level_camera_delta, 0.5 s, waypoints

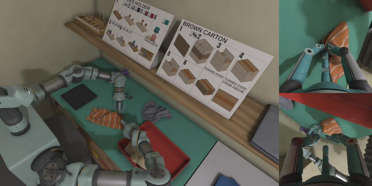R -25 928 625, -31 62 72, -93 -2 -38, 35, tips 0 -26 147, 22 13 147, -22 13 147. L -79 1016 798, 4 85 -52, 7 -53 -85, 0, tips 0 8 148, 4 -6 148, -8 -5 148. Base. Camera 1043, 4 71 70, 100 -6 0

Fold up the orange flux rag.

R501500499500500500499t500500500i499499500m501499500 L495470475519506492541t500470479i467522468m535520468 B499500500
